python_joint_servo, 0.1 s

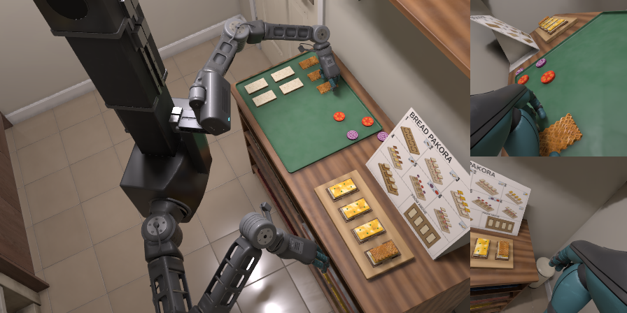R joints 91 68 -59 128 -102 95 -124, 451 -251 1134, 0 0 -100, 100 0 0, 96, tips 15 -12 123, 21 106 124, 4 106 125, -13 107 122. L joints 69 88 -90 68 137 -64 -90, 429 629 826, 0 1 -100, -60 80 1, 36, tips 15 -11 112, 15 -82 113, 7 -44 74, -10 -40 66. Torso joints 283. Base. Camera 541 -692 2404, -23 49 -84, 97 21 -14
right.servo_j([1.591, 1.188, -1.034, 2.232, -1.778, 1.664, -2.168])
right.gripper.move(0.096)
right.move_thumb(0.015, -0.012, 0.123)
right.move_index(0.021, 0.106, 0.124)
right.move_middle(0.004, 0.106, 0.125)
right.move_ring(-0.013, 0.107, 0.122)
left.servo_j([1.202, 1.529, -1.578, 1.183, 2.388, -1.125, -1.574])
left.gripper.move(0.036)
left.move_thumb(0.015, -0.011, 0.112)
left.move_index(0.015, -0.082, 0.113)
left.move_middle(0.007, -0.044, 0.074)
left.move_ring(-0.010, -0.040, 0.066)
torso.move(0.283)
base.move(0.000, 0.000, 0.000)

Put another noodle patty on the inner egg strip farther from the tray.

left.servo_j([1.178, 1.516, -1.589, 1.170, 2.413, -1.099, -1.594])
left.gripper.move(0.031)
left.move_thumb(0.016, -0.017, 0.107)
left.move_index(0.016, -0.077, 0.107)
left.move_ring(-0.010, -0.040, 0.065)
